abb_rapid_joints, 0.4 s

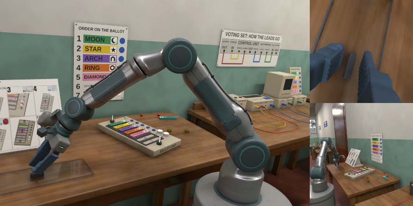R joints -65 37 94 32 17 115, 302 677 49, 9 58 -81, 97 13 21, 26. Torso joints 37. Base. Camera -601 685 551, 86 -42 -28, -41 -91 10
MoveAbsJ [-65.1,36.7,93.7,32.3,17.3,115.2], vmax, fine, tool0;
g_MoveTo 26.1;
Set_torso [37.1];
Set_base [0.0,0.0,0.0];

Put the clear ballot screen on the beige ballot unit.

MoveAbsJ [-65.2,38.5,93.8,35.7,15.7,111.8], vmax, fine, tool0;
g_MoveTo 20.1;
